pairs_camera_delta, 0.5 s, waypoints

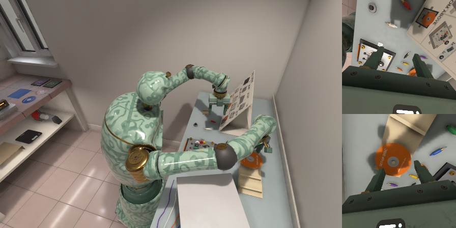R 415 200 931, 3 75 66, -94 24 -23, 72. L 273 -8 1067, 5 78 62, 99 1 -10, 72. Base. Camera 857, -5 -77 -63

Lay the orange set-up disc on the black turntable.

R: position x=+46 y=+52 z=-9 rotation rx=+0.4 ry=-5.9 rz=-5.1 | L: position x=+77 y=+69 z=-74 rotation rx=-2.1 ry=-11.5 rz=-9.9 | base forward=+0 left=+0 turn_left=+0.0
